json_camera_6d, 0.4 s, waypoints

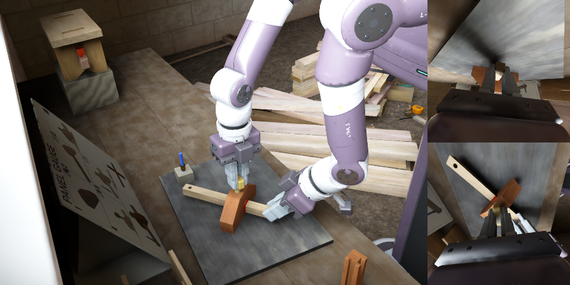R 52 81 858, 8 82 57, 88 -32 34, 15. L 130 149 863, -51 50 70, -43 55 -72, 19. Base. Camera 676, -9 -81 -58
{"right": {"position": [0.052, 0.081, 0.858], "rotation": [-0.462, -0.478, 0.748, 0.883, -0.324, 0.339], "gripper": 0.015}, "left": {"position": [0.130, 0.149, 0.863], "rotation": [0.742, 0.667, 0.066, -0.431, 0.550, -0.715], "gripper": 0.019}, "base": [0.000, 0.000, 0.000]}

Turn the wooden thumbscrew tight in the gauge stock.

{"right": {"position": [0.053, 0.082, 0.860], "rotation": [0.423, -0.544, 0.724, 0.903, 0.184, -0.389], "gripper": 0.000}, "left": {"position": [0.130, 0.149, 0.863], "rotation": [0.744, 0.665, 0.071, -0.425, 0.552, -0.717], "gripper": 0.000}, "base": [0.000, 0.000, 0.000]}
